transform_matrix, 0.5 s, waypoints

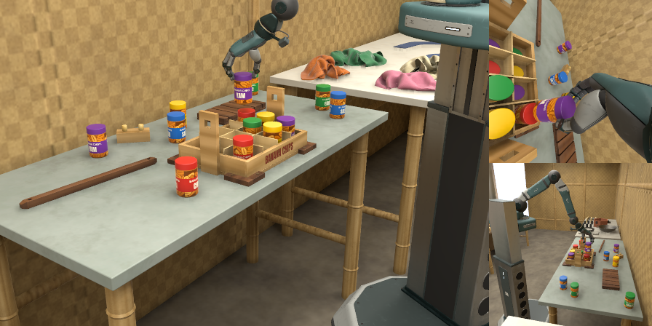R 420 -417 207, -14 -31 -94, 91 -41 -1, 47, tips 15 16 124, 22 78 125, 4 78 125. Base. Camera 1158 1019 572, -43 -83 -37, -89 46 -1
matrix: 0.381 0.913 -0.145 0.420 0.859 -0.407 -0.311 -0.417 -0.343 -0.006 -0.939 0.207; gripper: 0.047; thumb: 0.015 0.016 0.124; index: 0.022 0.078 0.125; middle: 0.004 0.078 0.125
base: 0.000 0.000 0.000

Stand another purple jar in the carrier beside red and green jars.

matrix: 0.283 0.954 -0.101 0.473 0.896 -0.300 -0.328 -0.379 -0.343 0.002 -0.939 0.170; gripper: 0.033; thumb: 0.016 0.030 0.122; index: 0.021 0.069 0.124; middle: 0.004 0.075 0.125
